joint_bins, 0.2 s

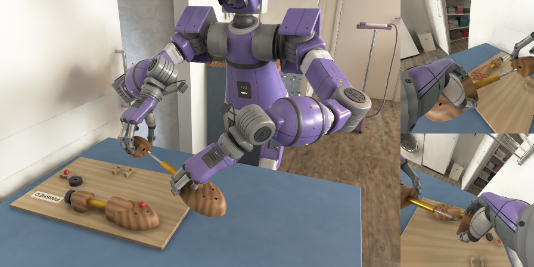R joints 78 34 -53 117 25 -99 69, 541 -110 163, 12 4 -99, 97 -22 11, 50, tips 15 13 124, 24 77 125, 7 78 125, -10 43 55. L joints 85 39 -62 86 83 -52 29, 583 63 126, -22 -52 -82, -95 31 6, 55, tips 15 -11 124, 24 -80 125, 7 -82 125, -10 -43 55. Torso joints 441. Base. Camera 1166 415 559, -80 -43 -41, -47 88 -1

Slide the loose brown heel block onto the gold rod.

130 125 127 124 128 125 127 94 128 128 128 128 128 128 128 128 128 128 128 128 128 128 128 128 128 128 128 108 128 128 128 128 128 128 128 128 128 128 128 128 128 128 128 128
